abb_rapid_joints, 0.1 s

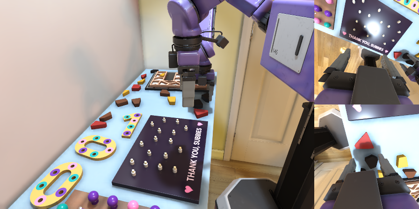R joints 130 24 37 127 -61 -52 10, 371 -122 70, 0 -1 -100, 99 -14 0, 70. L joints 152 24 30 110 -19 -71 60, 461 167 233, 0 0 -100, 0 -100 0, 94. Torso joints 742. Base. Camera 505 656 473, 7 -87 -49, -100 -5 -6
T_ROB_R: MoveAbsJ [129.6,24.0,36.8,126.6,-60.6,-52.2,10.2], vmax, fine, tool0;
T_ROB_R: g_MoveTo 70.2;
T_ROB_L: MoveAbsJ [152.3,23.8,29.9,110.2,-18.8,-71.3,60.4], vmax, fine, tool0;
T_ROB_L: g_MoveTo 94.0;
Set_torso [742.5];
Set_base [0.0,0.0,0.0];

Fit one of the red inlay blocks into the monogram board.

T_ROB_R: MoveAbsJ [122.9,19.1,41.6,122.7,-63.7,-52.2,0.3], vmax, fine, tool0;
Set_base [0.1,0.0,0.0];
